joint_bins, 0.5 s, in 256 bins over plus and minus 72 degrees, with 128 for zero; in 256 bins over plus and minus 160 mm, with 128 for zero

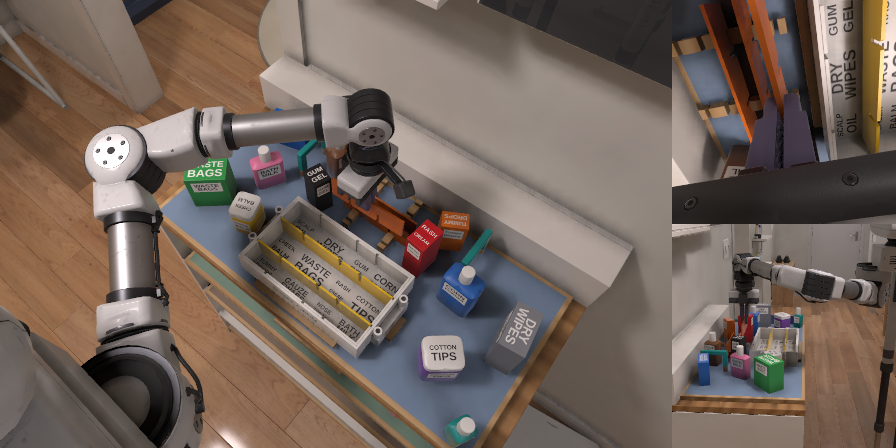R joints -58 101 83 104 77 94 40, 725 35 142, 1 0 -100, -100 -3 -1, 3. Torso joints 595. Base. Camera 319 -255 908, 38 34 -86, 64 -77 -3

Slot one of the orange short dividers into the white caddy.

125 140 120 134 113 130 80 0 128 128 128 128
